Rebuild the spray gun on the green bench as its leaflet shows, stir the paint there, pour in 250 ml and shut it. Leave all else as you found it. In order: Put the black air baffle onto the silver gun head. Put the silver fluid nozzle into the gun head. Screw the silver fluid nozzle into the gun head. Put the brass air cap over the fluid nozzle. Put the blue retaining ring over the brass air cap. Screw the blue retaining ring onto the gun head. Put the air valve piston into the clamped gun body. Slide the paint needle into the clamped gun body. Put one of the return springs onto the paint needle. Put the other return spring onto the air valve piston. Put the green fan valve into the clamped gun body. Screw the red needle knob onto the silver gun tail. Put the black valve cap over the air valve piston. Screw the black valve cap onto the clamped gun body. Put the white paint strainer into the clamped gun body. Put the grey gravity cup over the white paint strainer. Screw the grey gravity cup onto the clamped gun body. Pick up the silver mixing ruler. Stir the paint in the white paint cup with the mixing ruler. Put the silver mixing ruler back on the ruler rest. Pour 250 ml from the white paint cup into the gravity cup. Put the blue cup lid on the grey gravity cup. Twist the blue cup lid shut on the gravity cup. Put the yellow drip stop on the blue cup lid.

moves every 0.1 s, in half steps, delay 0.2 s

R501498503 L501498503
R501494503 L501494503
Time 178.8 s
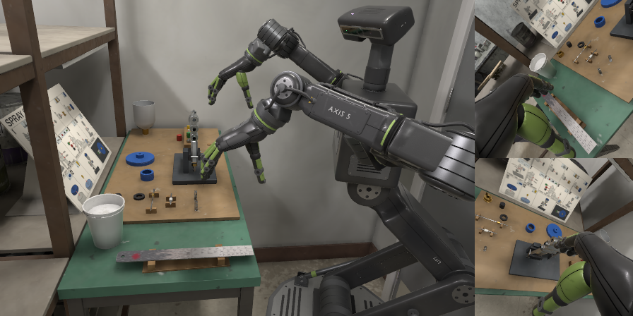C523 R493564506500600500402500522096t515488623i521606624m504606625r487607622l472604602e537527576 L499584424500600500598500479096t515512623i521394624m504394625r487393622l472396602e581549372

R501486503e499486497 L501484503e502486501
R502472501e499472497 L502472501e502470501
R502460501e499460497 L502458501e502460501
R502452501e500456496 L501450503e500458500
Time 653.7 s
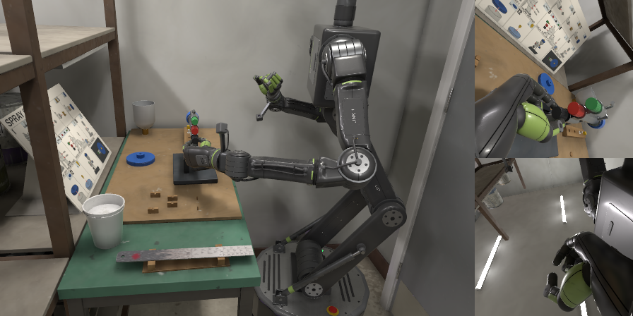C523 R516557577433430476543490410005t518533606i518562608m507544574r490540566l479539559e611602627 L467596508486499599596475514007t516469624i515439625m507455563r490457556l478458551e572588450

L501498507
hold
L500498509t499490497i502511496
L501498503t500488497i503514495
hold
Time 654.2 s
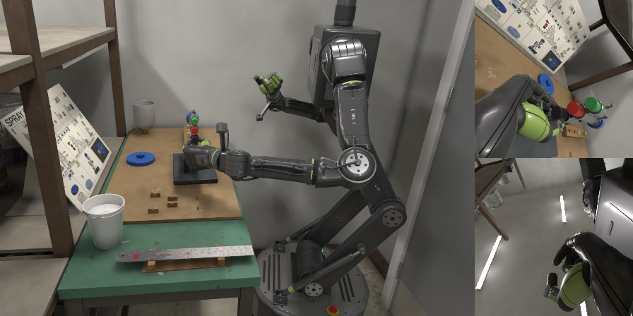C523 R516557577433430476543490410005t518533606i518562608m507544574r490540566l479539559e611602627 L467596508485499599596475514006t515469624i515439625m507455563r490457556l478458551e572588450

Li502513496
hold
hold
hold
L501498503501500507500t501493498i501510497
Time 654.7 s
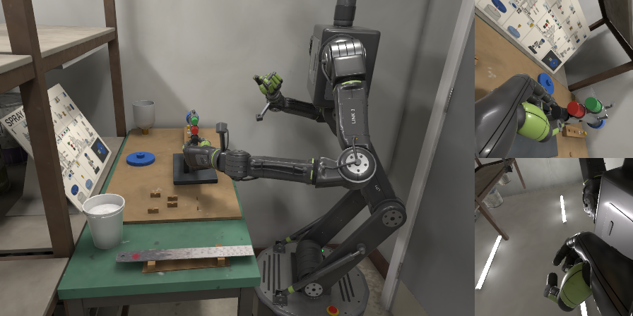C523 R516557577433430476543490410005t518533606i518562608m507544574r490540566l479539559e611602627 L467596508485499599596475514006t515468624i516439625m507455563r490457556l478458551e572588450

L501500503497500521500t502490497i502513496
L501500503495500529500t501492498i501510497
L501500503496500531500t500491497i502511496
L501498503497500525500t500492498i502510497
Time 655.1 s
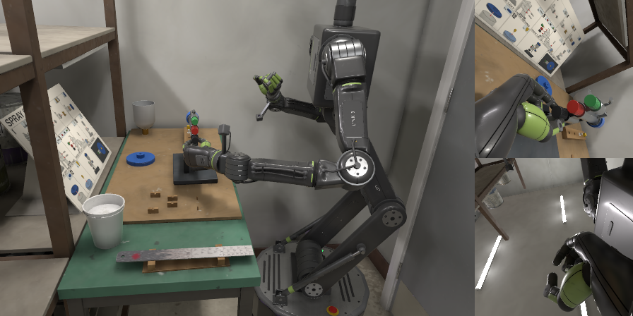C523 R516557577433430476543490410005t518533606i518562608m507544574r490540566l479539559e611602627 L467596508485499599597482514006t515468624i515439625m507455563r490457556l478458551e573591454

L502498501498500513500i502512496
Lt499490497i502514495
L503498499t500487496i503516494
L502498496t500485495i503518493
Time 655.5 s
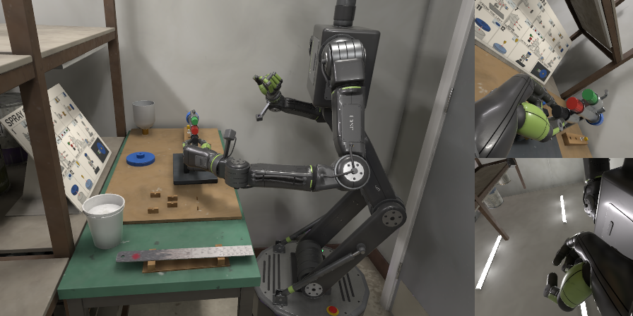C523 R516557577433430476543490410005t518533606i518562608m507544574r490540566l479539559e611602627 L467596508486499599599499514006t516468624i516439625m507455563r490457556l478458551e574597462

L502498501t501482494i504521492
Lt501481493i504522491
hold
hold
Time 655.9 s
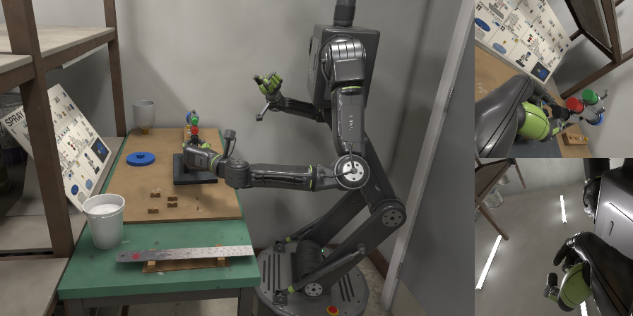C523 R516557577433430476543490410005t518533606i518562608m507544574r490540566l479539559e611602627 L467596508486499599599499514005t515467624i517439625m507455563r490457556l478458551e574597462

Lt503482494i500523491
hold
Lt504484494i502520492
Lt501492498i502509497
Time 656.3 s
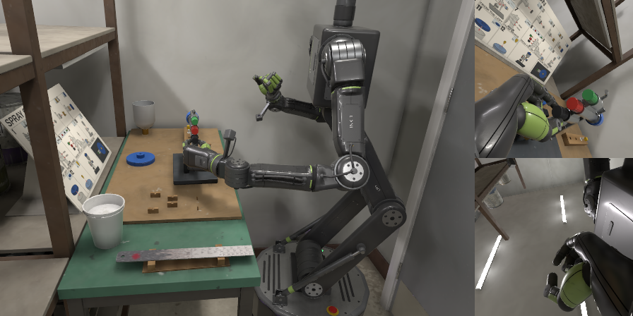C523 R516557577433430476543490410005t518533606i518562608m507544574r490540566l479539559e611602627 L467596508485499599599499514004t514466624i515439625m507455563r490457556l478458551e574597462

Lt499500500i501500500
L502498501t499502500i501497500
Lt499504500i501496500
hold
Li501499500
Lt501502500m500501503r500501502l500501501
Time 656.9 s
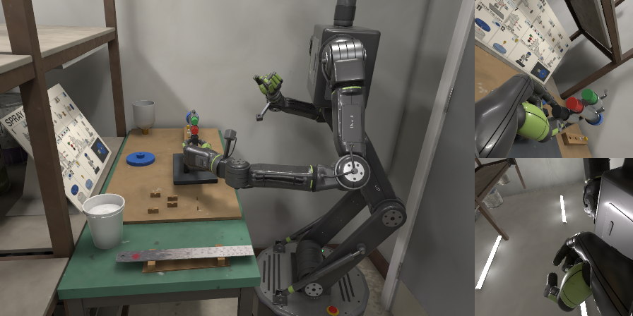C523 R516557577433430476543490410005t518533606i518562608m507544574r490540566l479539559e611602627 L467596508486499599599499514009t513469624i516435626m507455563r490457556l478458551e574597462

Lt501502500i499499500m500501507r500500504l501503503
L499496502499498502500t502502501m500502507r500501504l500501504
L499490502497496501500m500500506r500503504l500501503
L499490502t501501500i499499500m500500502r500503504l500499504
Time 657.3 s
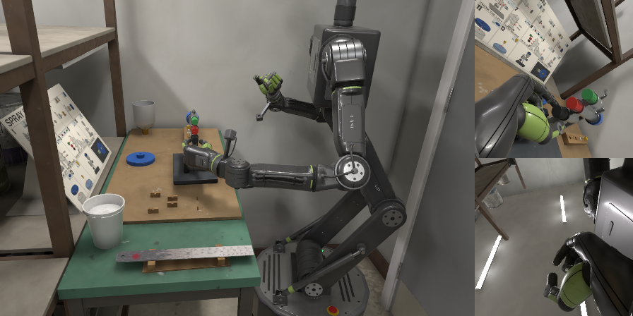C523 R516557577433430476543490410005t518533606i518562608m507544574r490540566l479539559e611602627 L467596508486499599599499514011t513471624i517434626m507456564r490457557l478459551e574597462

Lm500500502r500501505l501501504
Lm500500502l501501504
Lr500500502
Lm500500502r500500501
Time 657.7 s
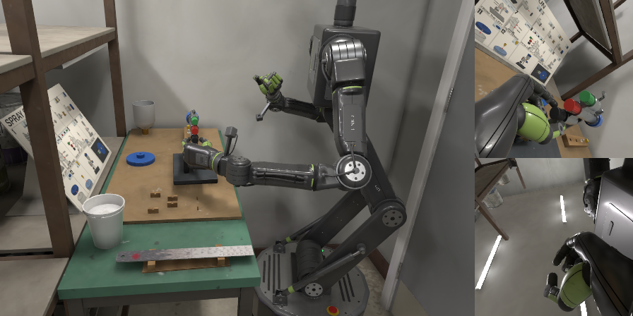C523 R516557577433430476543490410005t518533606i518562608m507544574r490540566l479539559e611602627 L467595508484500599599499516014t515473624i515433626m507457571r490460563l478460557e574596461

hold
Lt500499501i499503500
Lt500496501i500505500
Lt500496500i500506500
Lt500494500i501506500
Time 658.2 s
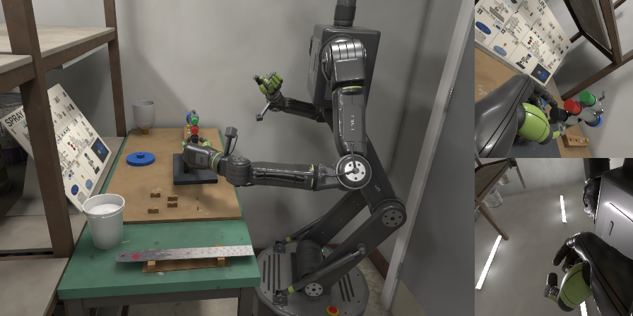C523 R516557577433430476543490410005t518533606i518562608m507544574r490540566l479539559e611602627 L467595508484500599599499516013t515473625i515434626m507457574r490460566l479461560e574596461

Lt500494500i500501500
Lt501496499i501505499
Lt501493497i501509497m500499498r500500498l500500498
Lt501492497i502511497m500500497r500500497l501500497
Lt501490498i502512497m500500497r500500497
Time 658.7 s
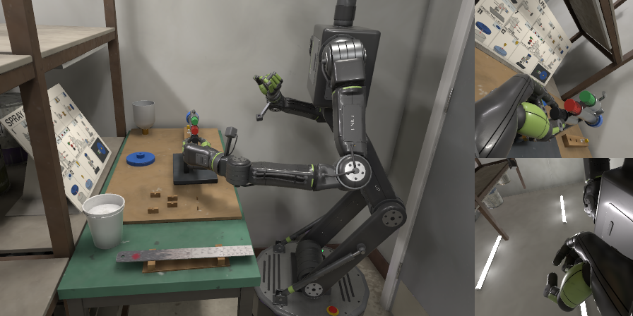C523 R516557577433430476543490410005t518533606i518562608m507544574r490540566l479539559e611602627 L467595508484500599599499516008t515469625i515436626m507457574r490460566l479461560e574596461

Lt501490498i502511497m500500497r500500497l501499497
Lm500500497r500500497
Li501510497m500500497r500500497l500500498
Lm500500497r500500497l500500498
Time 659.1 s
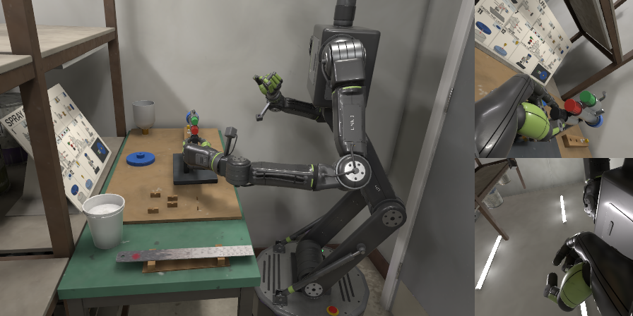C523 R516557577433430476543490410005t518533606i518562608m507544574r490540566l479539559e611602627 L467595508484500599599499516007t515469625i516438626m507456570r490460562l479460556e574596461

hold
Lm500500497r500499497l500499498
hold
Lm500500497l500499498
hold
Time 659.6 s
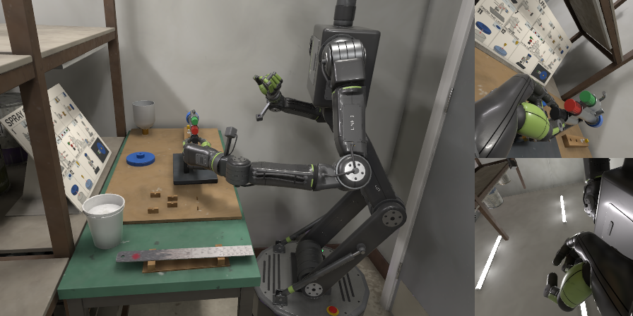C523 R516557577433430476543490410005t518533606i518562608m507544574r490540566l479539559e611602627 L467595508484500599599499516007t515469625i515438626m507456566r490460558l479460553e574596461

Lm500499498r499499499l500499499
hold
hold
Lr500498500
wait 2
Lt501493498i501507498m500500501r500501501l500500501
Lt500502500i500497500m500500502r500501502
Lt500505500i500495500m500500503r500501502l500501502
Lr500501502
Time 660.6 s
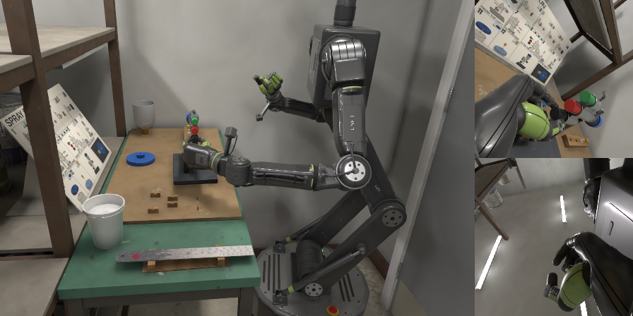C523 R516557577433430476543490410005t518533606i518562608m507544574r490540566l479539559e611602627 L467595508484500599599499516008t515469625i515438626m507455563r490458557l478458551e574596461

Lt501503500m500500502r500501502l501501502
Lm500500502
Lt501500500i499500500r500500502
Lt501496500i500504500m500500502l500500501
Lt501491499i501509499
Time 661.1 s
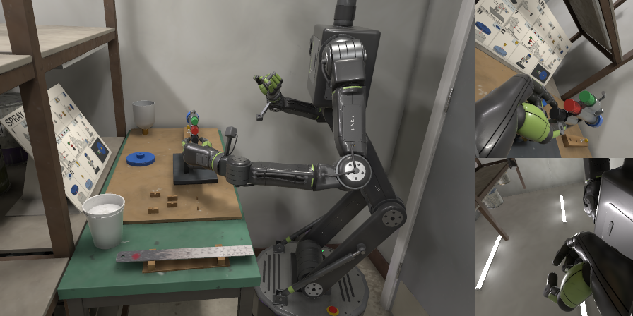C523 R516557577433430476543490410005t518533606i518562608m507544574r490540566l479539559e611602627 L467595508484500599599499516014t515474625i515433626m507455566r490459559l478460554e574596461

Lt501487498i502513498l500500501
Lt498489498i502512498r500500501
Lt497490498
Li502511496m500500501
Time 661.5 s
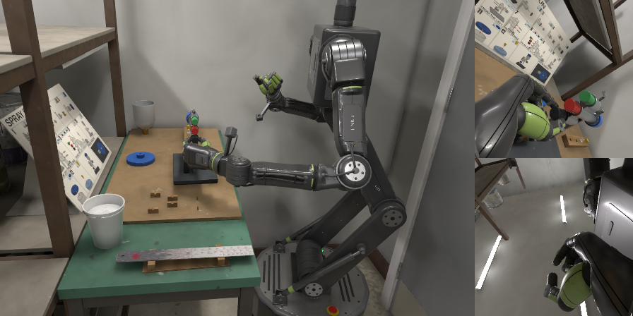C523 R516557577433430476543490410005t518533606i518562608m507544574r490540566l479539559e611602627 L467595508484500599599499516007t516469625i515437626m507455568r490459561l478460555e574596461

Lt497489497i503512496
Lt497488497i504512496
Lt497487498i505512497l501500501
Lt498487498i504513497
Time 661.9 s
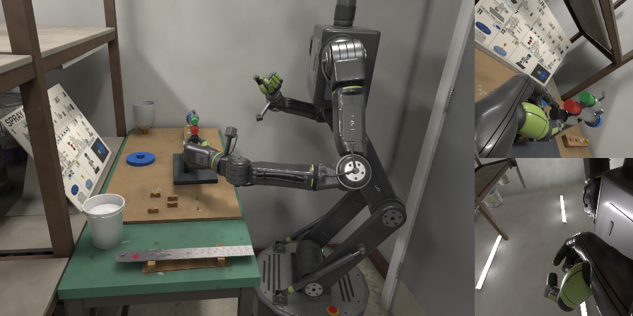C523 R516557577433430476543490410005t518533606i518562608m507544574r490540566l479539559e611602627 L467595508484500599599499516006t512468625i517438626m507455569r490459562l478460555e574596461

Lt499486498i502513497
Lt500487498i500513496
Lt496498499i502503499
Lt495500500i503500500
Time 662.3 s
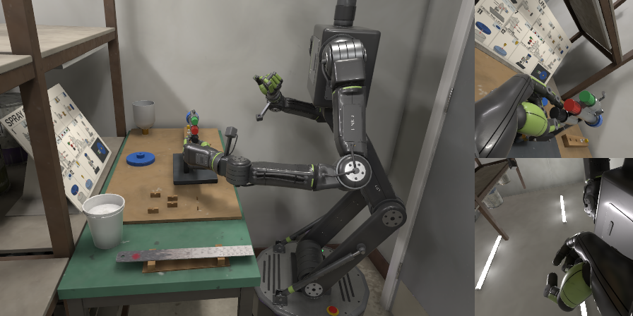C523 R516557577433430476543490410005t518533606i518562608m507544574r490540566l479539559e611602627 L467595508484500599599499516002t506465625i525441626m507455569r490459562l479460556e574596461

Lt495502500i504498500
Lt499504500i501497500
Lt506506500i495494500
Lt512508500i488493500
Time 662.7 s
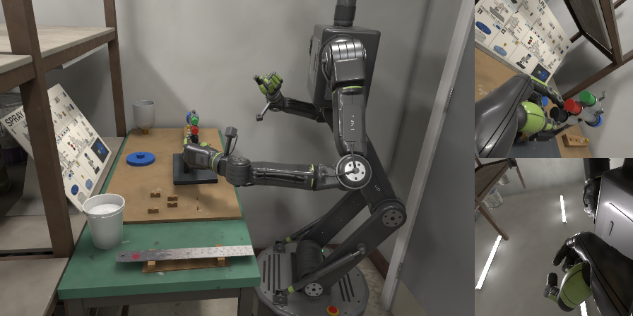C523 R516557577433430476543490410005t518533606i518562608m507544574r490540566l479539559e611602627 L467595508484500599599499516002t500466625i529441626m507455569r490459562l479460556e574596461

Lt514506500i487495500
Lt510501499i492500499
Lt505495499i497506499
Lt502489498i501511498
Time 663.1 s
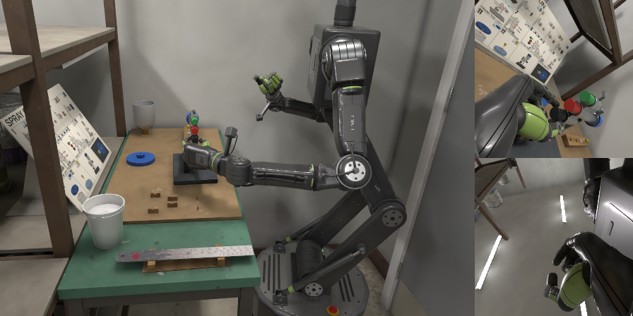C523 R516557577433430476543490410005t518533606i518562608m507544574r490540566l479539559e611602627 L467595508484500599599499516013t513473625i517434626m507455569r490459562l479460556e574596461

Lt500488498i501512498
Lt498490498
Lt497490498i502511497
Lt496489497i503511496
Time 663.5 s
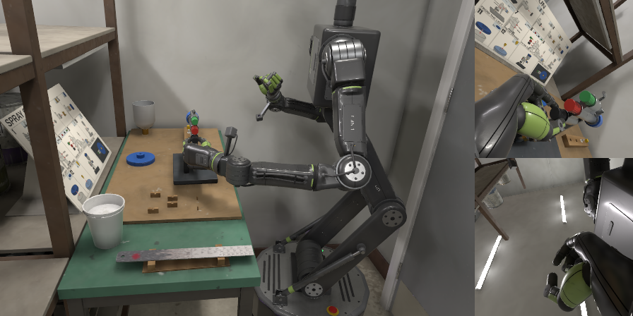C523 R516557577433430476543490410005t518533606i518562608m507544574r490540566l479539559e611602627 L467595508484500599599499516007t516469625i515438626m507455569r490459562l479460556e574596461

Li504512496
Lt497488498i505512497
Lt497487498i504513497
Lt498486498i503513497
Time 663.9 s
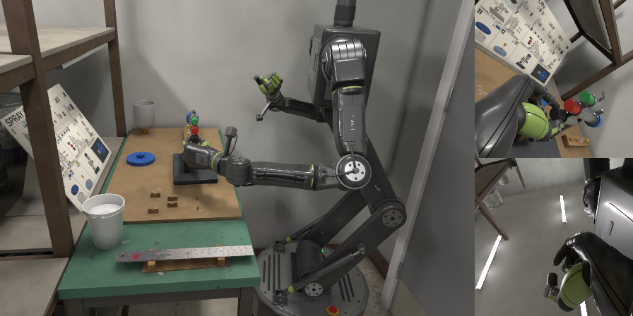C523 R516557577433430476543490410005t518533606i518562608m507544574r490540566l479539559e611602627 L467595508484500599599499516006t511468625i518438626m507455569r490459562l479460556e574596461

Li501513497
Lt501487498
Lt496499500i503501499
Lt495502500i504499499
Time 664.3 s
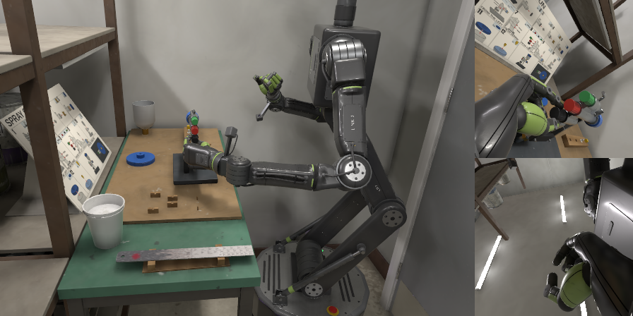C523 R516557577433430476543490410005t518533606i518562608m507544574r490540566l479539559e611602627 L467595508484500599599499516001t505464625i526442627m507455569r490459562l479460556e574596461

Lt497503500i503497500
Lt502506500i497495500
Lt509508500i491493500
Lt514507500i487494500
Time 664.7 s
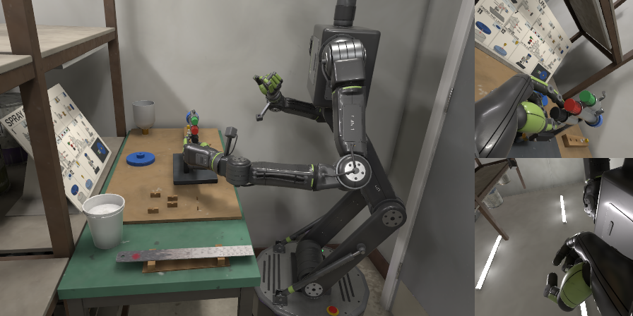C523 R516557577433430476543490410005t518533606i518562608m507544574r490540566l479539559e611602627 L467595508484500599599499516003t500466625i529440626m507455569r490459562l479460556e574596461

Lt512503500i490498500
Lt507497499i495503499
Lt503491498i500510498
Lt501488498i501512498
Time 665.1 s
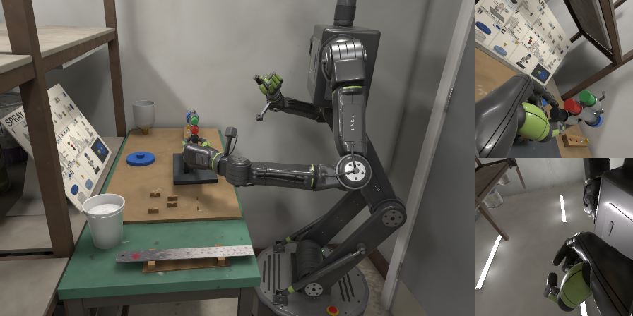C523 R516557577433430476543490410005t518533606i518562608m507544574r490540566l479539559e611602627 L467595508484500599599499516013t515472625i516434626m507455569r490459562l479460556e574596461

Lt498489498i501512498
hold
Lt497489497i503511497
Lt497489497i504512496
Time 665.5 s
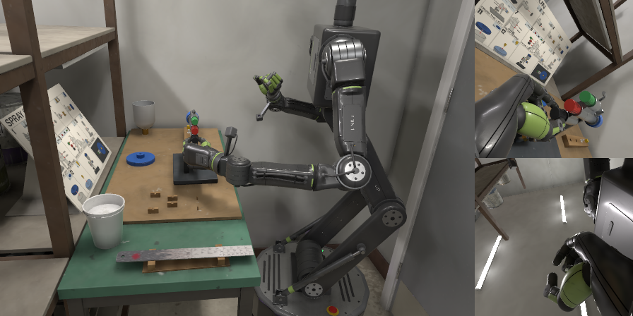C523 R516557577433430476543490410005t518533606i518562608m507544574r490540566l479539559e611602627 L467595508484500599599499516007t515469625i515438626m507455569r490459562l479460556e574596461

Lt497488497i505512496
Lt497487497i504512496
Lt498486498i503513497
Lt499486498i502513497
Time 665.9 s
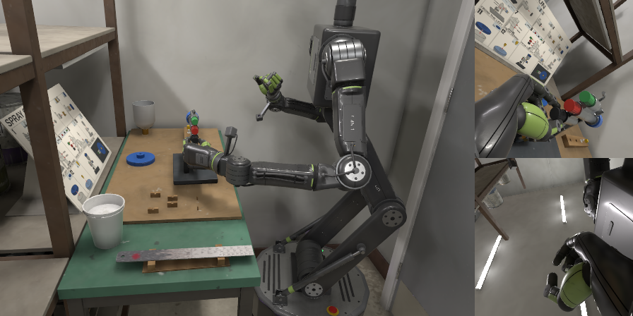C523 R516557577433430476543490410005t518533606i518562608m507544574r490540566l479539559e611602627 L467595508484500599599499516006t510468625i520439626m507455569r490459562l479460556e574596461

Li500513497
Lt496498500i502502499
Lt495501500i503499499
Lt496502500i504498499
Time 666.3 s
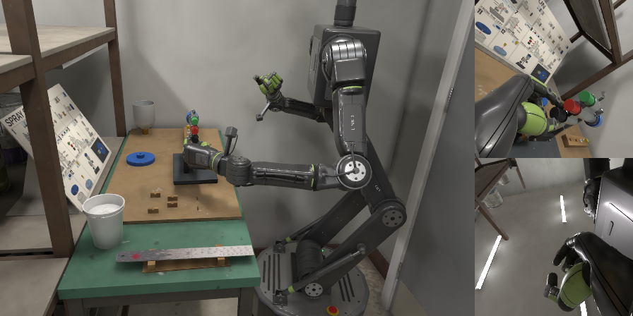C523 R516557577433430476543490410005t518533606i518562608m507544574r490540566l479539559e611602627 L467595508484500599599499516000t504464625i526442626m507455569r490459562l479460556e574596461

Lt500505500i500496500
Lt507507500i494494500
Lt513508500i488493500
Lt514506500i488496500
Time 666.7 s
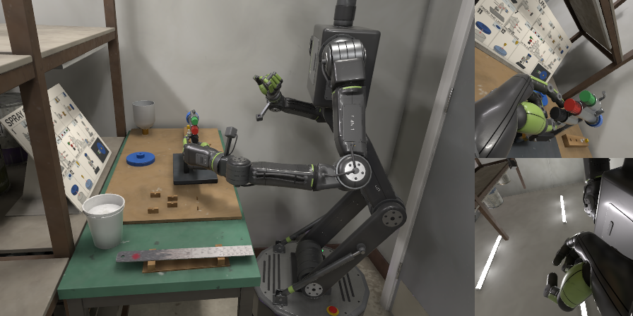C523 R516557577433430476543490410005t518533606i518562608m507544574r490540566l479539559e611602627 L467595508484500599599499516003t500466625i529440626m507455569r490459562l479460556e574596461

Lt509500499i492501500
Lt504493499i498507499
Lt501488498i501512498
Lt498489498i502512498
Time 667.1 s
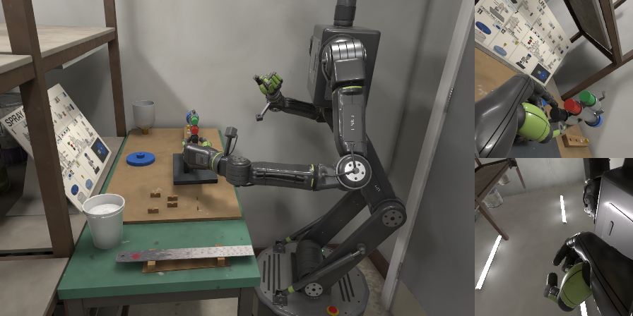C523 R516557577433430476543490410005t518533606i518562608m507544574r490540566l479539559e611602627 L467595508484500599599499516012t516472625i515435626m507455569r490459562l479460556e574596461

hold
Lt497490498i502511497
Lt497489498i503511497
Lt497488497i504512496
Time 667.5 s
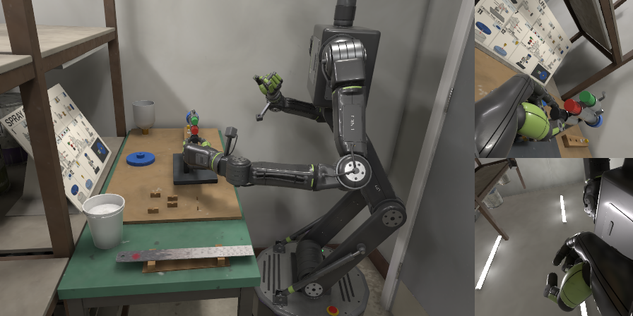C523 R516557577433430476543490410005t518533606i518562608m507544574r490540566l479539559e611602627 L467595508484500599599499516007t514469625i516438626m507455569r490459562l479460556e574596461

Lt497488497i504512496
Lt498487498i504513497
Lt498486498i502513497
hold
